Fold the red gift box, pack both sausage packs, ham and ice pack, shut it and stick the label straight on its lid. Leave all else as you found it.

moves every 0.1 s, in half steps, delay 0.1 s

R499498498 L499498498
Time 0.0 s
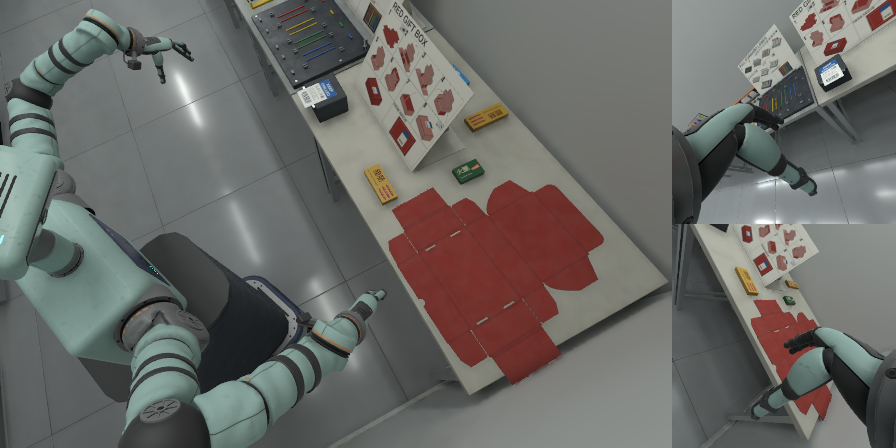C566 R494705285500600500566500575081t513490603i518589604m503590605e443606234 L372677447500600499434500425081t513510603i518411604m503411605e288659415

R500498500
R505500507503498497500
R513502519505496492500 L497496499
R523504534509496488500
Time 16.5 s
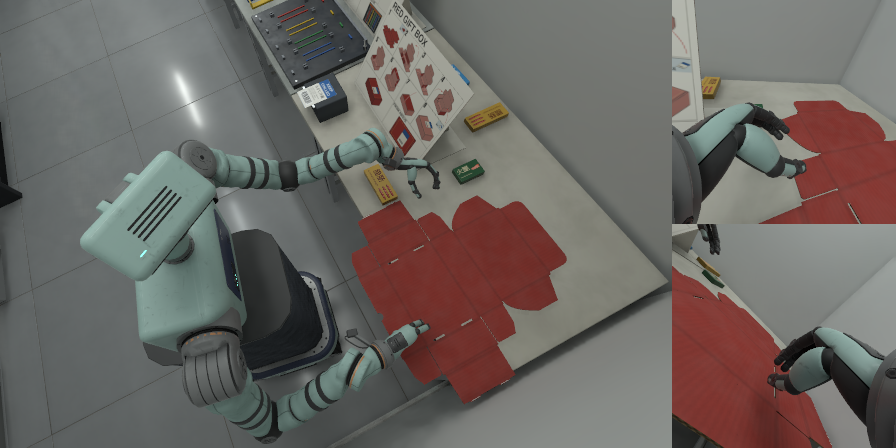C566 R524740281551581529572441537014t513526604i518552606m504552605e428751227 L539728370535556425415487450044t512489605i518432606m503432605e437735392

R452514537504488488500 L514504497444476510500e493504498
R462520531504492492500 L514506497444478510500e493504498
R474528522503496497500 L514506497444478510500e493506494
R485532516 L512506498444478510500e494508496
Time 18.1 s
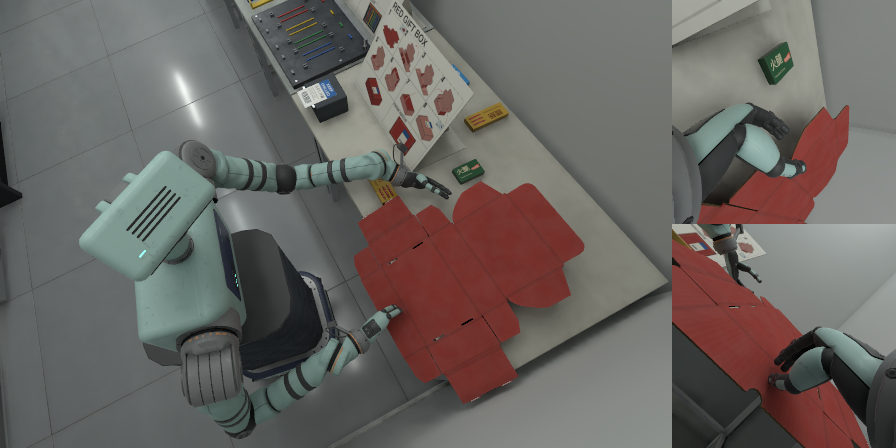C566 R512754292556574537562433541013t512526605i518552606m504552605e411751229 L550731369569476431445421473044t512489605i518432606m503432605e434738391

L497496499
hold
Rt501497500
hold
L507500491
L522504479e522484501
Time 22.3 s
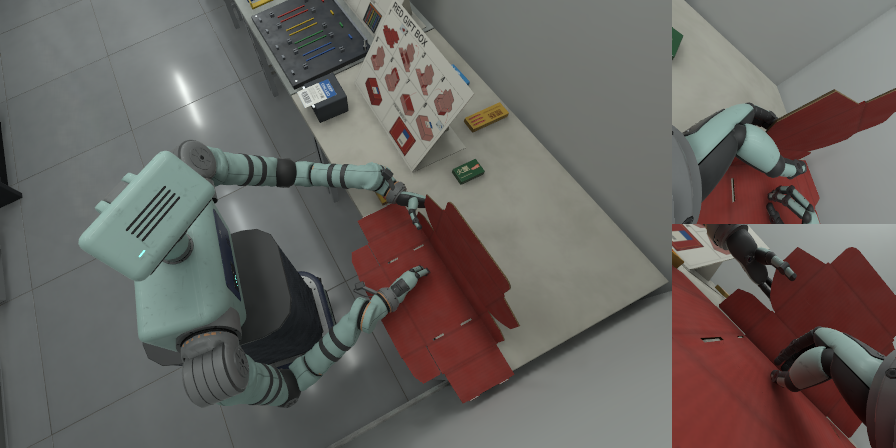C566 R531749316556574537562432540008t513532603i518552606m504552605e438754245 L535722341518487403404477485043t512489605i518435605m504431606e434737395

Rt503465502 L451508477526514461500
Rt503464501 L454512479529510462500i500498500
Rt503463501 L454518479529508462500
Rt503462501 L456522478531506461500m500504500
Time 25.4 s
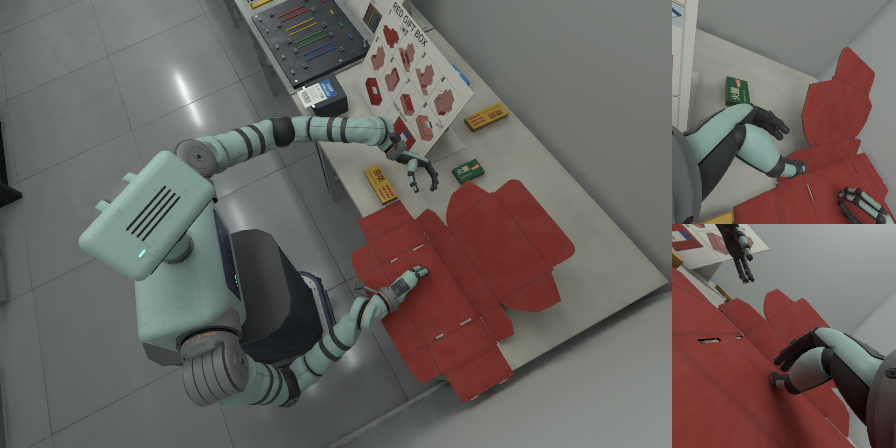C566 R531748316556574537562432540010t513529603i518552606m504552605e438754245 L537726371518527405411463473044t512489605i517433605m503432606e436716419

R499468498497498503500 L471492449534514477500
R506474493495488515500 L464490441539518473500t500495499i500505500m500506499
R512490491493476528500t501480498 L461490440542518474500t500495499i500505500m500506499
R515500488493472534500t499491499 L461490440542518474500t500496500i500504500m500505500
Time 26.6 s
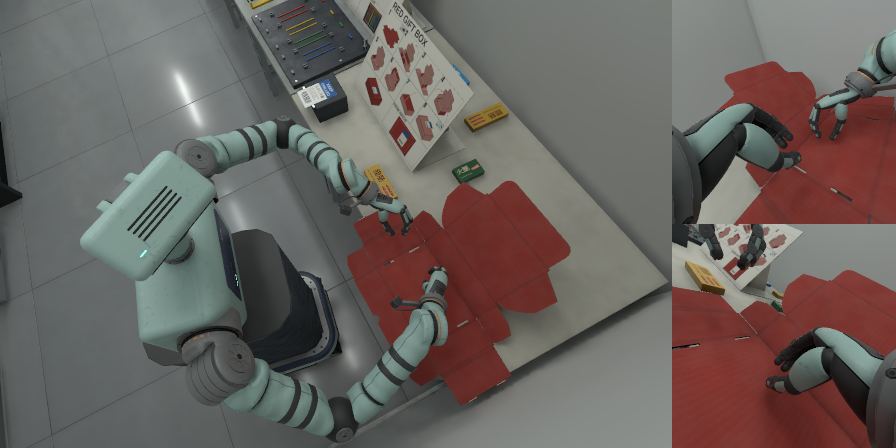C566 R537745313488592537560478577016t512524605i518552606m504552605e478728230 L516724337521582448404528504014t513476604i517447605m504450605e439716417

R505512496498484518500 L455506440533516475500t500496500i500505500m500505500
R501524497 L450514438526512471500t500496500i500505500m500505500
R499528498 L444526435519510470500t500496500i500505500m500504500
R497516499498500501500 L440540435512506470500t500496500i500505500
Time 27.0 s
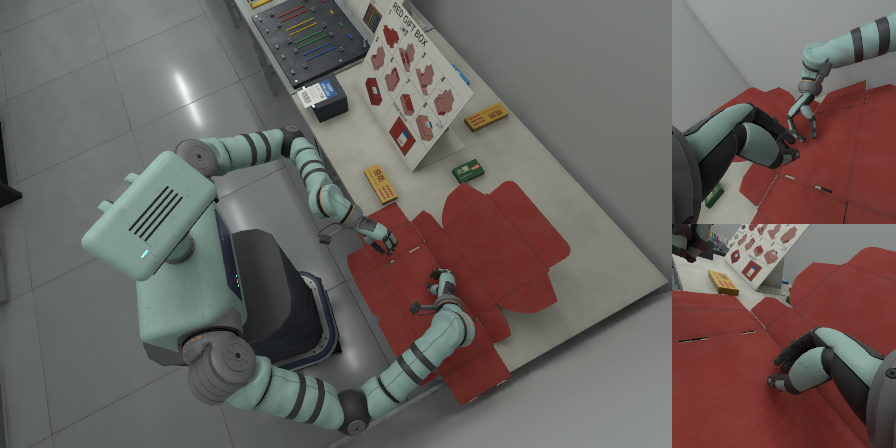C566 R538749312470590533553487584014t513526604i518552606m504552605e483724234 L505727322537587468414545525002t513470604i517454606m504456605e441723407

L440550435505504468500t500496500e460570455
R498514501 L442554434501504468500t500495500e451568458
L442558436499504468500e444564459
L453564442498504471500t501491497i500507498m500503499e448552464
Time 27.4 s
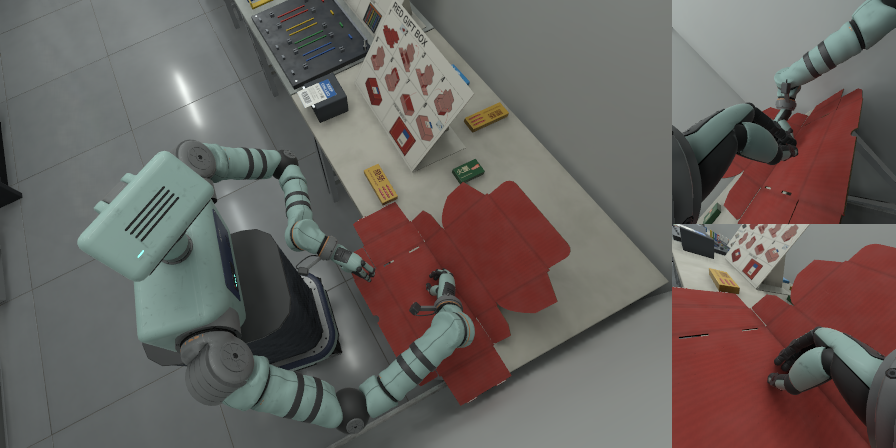C566 R538749311470590532552487584013t514527604i518552606m504553604e483724235 L494736310553579470426561530000t513467605i517457606m504458605e434735399

Rt498499501m499500502 L470574452498504477500t501488495i499509496m500504498e457538469
L491586463496504484500t500497499i500503499m500501500e469526473
L507596472496504489500i500503499e480520475
L514602476497506492500t501497499e486518469
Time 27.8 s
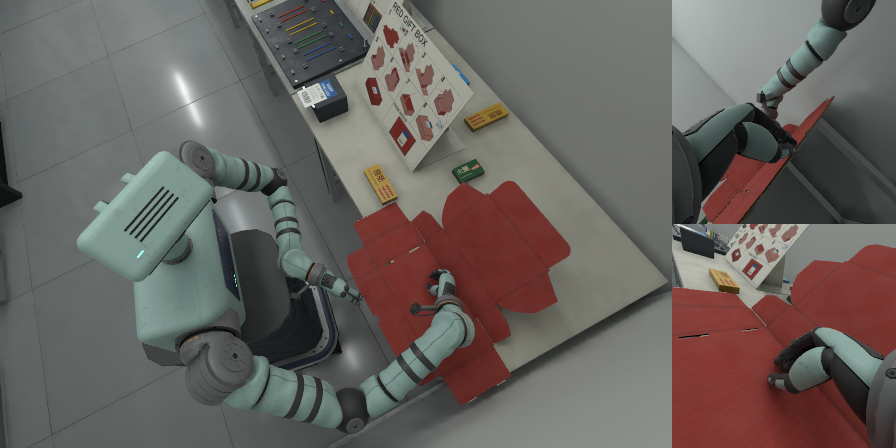C566 R538749311470590532552487584013t513527605i518552606m504552605e483724235 L488752299566568467439573530000t512464604i518458605m503459605e424744392

Rt498498501 L521596482498504494500m500501499e492514467
Rt498498500 L545558507499502496500t501497499i499503499e515496484
L565512527
Rm499501502 L550464526501500504500
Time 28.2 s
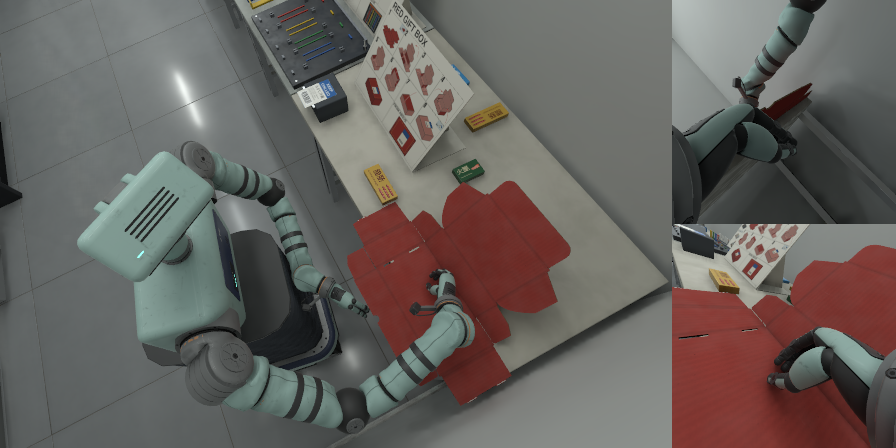C566 R538749311470590532552487584013t513527605i518552606m504552605e483724235 L493771295568564464443577530000t512465604i518458606m503459605e423746386

Rt497498500 L520432514503500509500e530476525
L508420504506500511500i500503499e537472525
Rm499502502 L510420505506500511500e542468521
Rm499502501 L517424506507500512500e549460516
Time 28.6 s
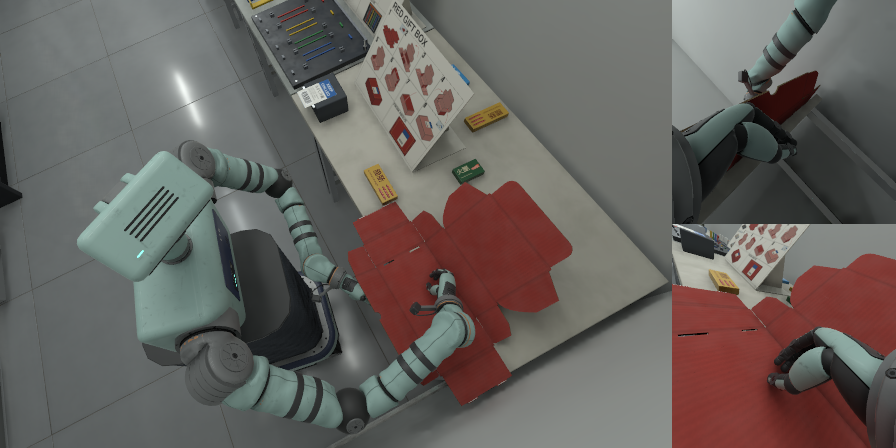C566 R538748311470590532552487584013t514527604i518552606m503552606e483724235 L500761299565568466440573532000t512465604i518458606m503459605e430741390

Rt496496501 L527430509510500516500
L532436512511500519500t500497499
L537440514513500523500
Rt496496501 L545450518515498531500
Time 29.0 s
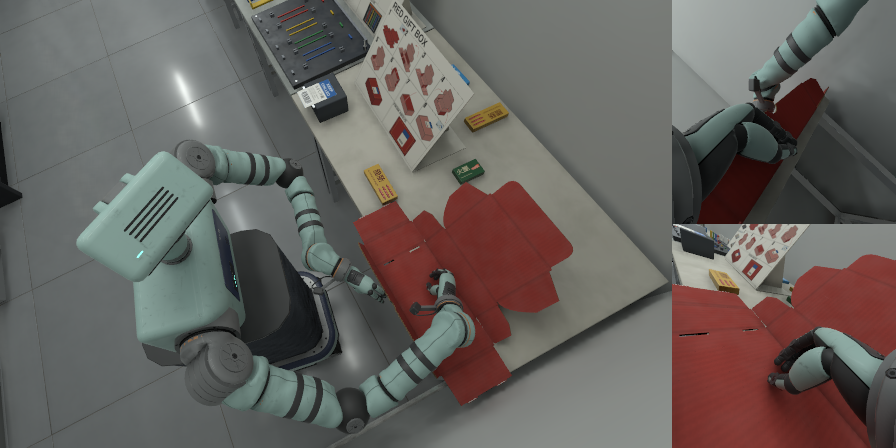C566 R538749311470590532552487584013t513527604i518552606m503552605e483724235 L505745301555578471431562537000t513466604i518458605m504461604e444728394

L547462519520498537500e572410499
L550476520523500540500
L552488521522500543500
L555500522522498543500
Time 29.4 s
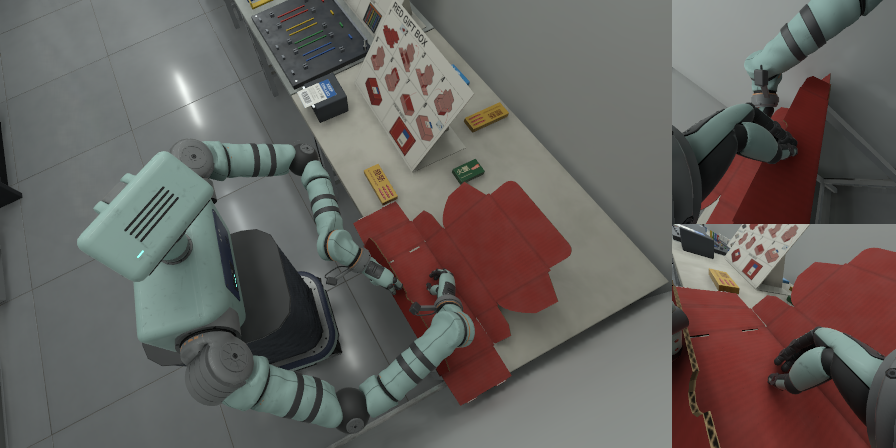C566 R538749312470590532552487584013t513527605i518552606m503552605e483724235 L514739305531594484418535545000t512466604i518458605m504462603e458710392

L552506521521498539500
L535504515513498523500
Rt497495501
hold
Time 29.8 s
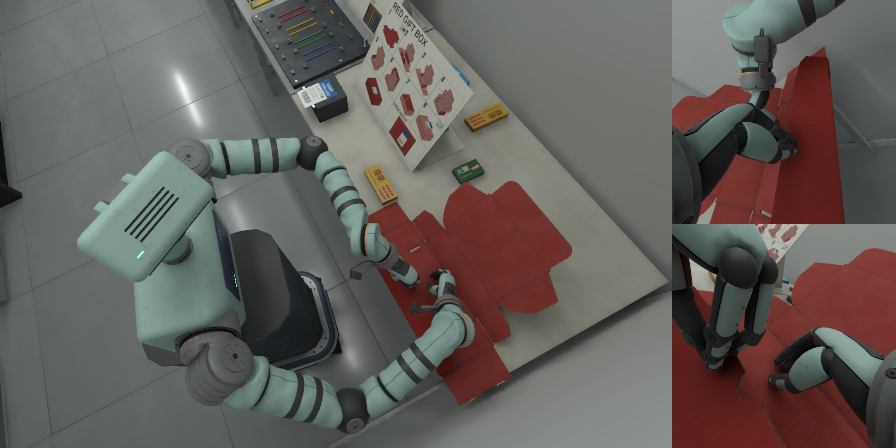C566 R538749311470590532552487584013t513527604i518552606m503553605e483724235 L521739308510599494412511547000t513466605i518458605m504464602e463701388

hold
L465500521495498498500t500499499i500499500m499493503
L424498536489496493500t500508500i501487502m499486504
Rt497494500 L405498543487496494500t500520500i502478501m499474503
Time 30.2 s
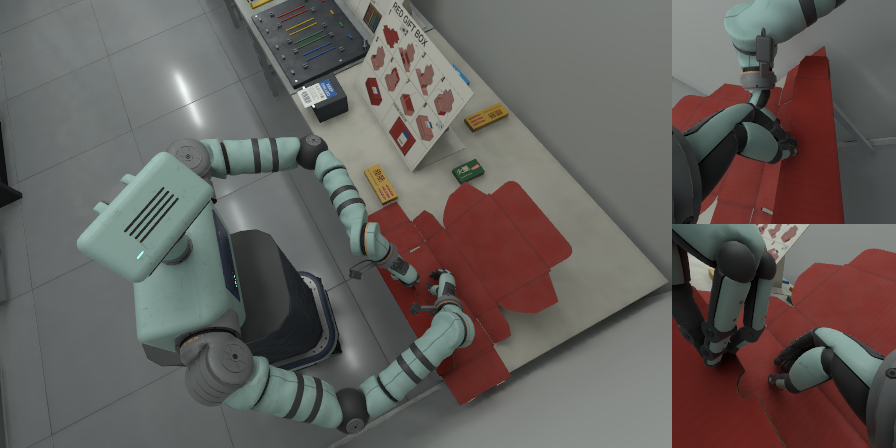C566 R539749311470590532552487584013t513527605i518552606m503553605e483724235 L518739309510599493412512546000t513466604i518458605m504461603e462702391

L402500542486494497500t500522500i500476500m499475501
L406512541485490499500i499483498m500480499
Rm500502502 L411524541484488502500t500507500m501488498
Rt497495501 L418534543485488505500i499497499m501492498
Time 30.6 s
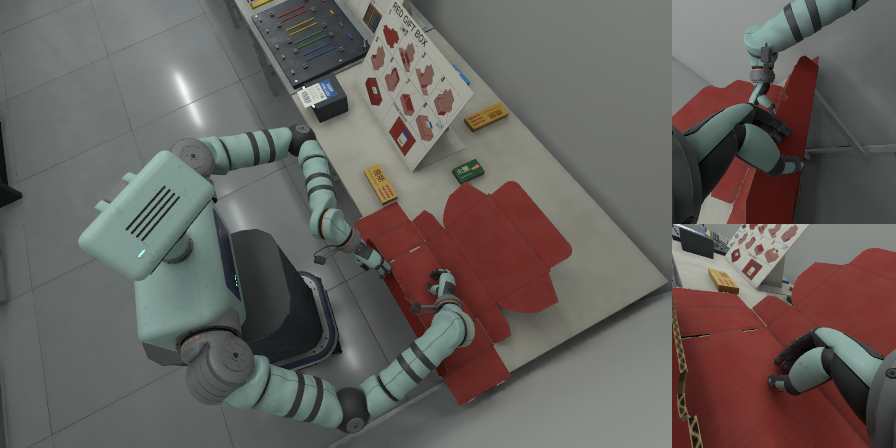C566 R539749312470590532552487584014t513526604i518552606m503552605e483724235 L498739318515597483411521541039t513487605i518436606m503435605e451711406

L427538544486486507500e429538549
Rt499500500i500498499m500500501 L441538543488488507500m501498500
Rt500505499i500495499m500498500 L458534541489492506500m500501501
Rt500507498i500495498 L492514543m500504501
